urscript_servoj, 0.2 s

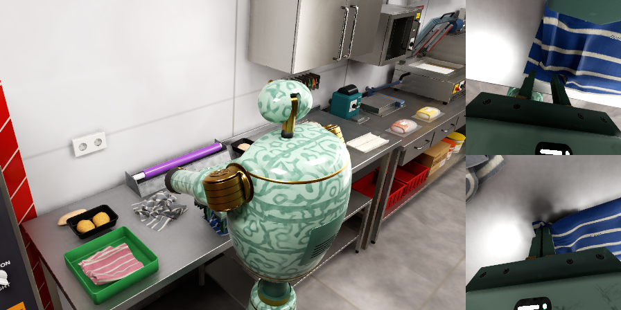R joints 58 6 -89 57 88 -86 -100, 455 -43 15, -2 -2 -100, 1 -100 2, 1. L joints 70 -2 -118 80 91 -72 113, 329 -46 23, 1 0 -100, 1 -100 0, 32. Torso joints 569. Base. Camera -650 832 1105, 64 -59 -48, -67 -75 3
servoj([1.0071, 0.1062, -1.5554, 1.0011, 1.5386, -1.4965, -1.7515]) # right
rq_move(252) # right
servoj([1.2157, -0.0388, -2.0542, 1.3956, 1.5865, -1.2623, 1.9779]) # left
rq_move(181) # left
set_torso([0.569])
set_base([0.000, 0.000, 0.0000])

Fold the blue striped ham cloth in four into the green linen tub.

servoj([1.0028, 0.1023, -1.5568, 0.9876, 1.5360, -1.4923, -1.7605]) # right
rq_move(255) # right
servoj([1.2098, -0.0419, -2.0565, 1.3937, 1.5819, -1.2600, 1.9811]) # left
set_base([0.000, 0.000, -0.0003])
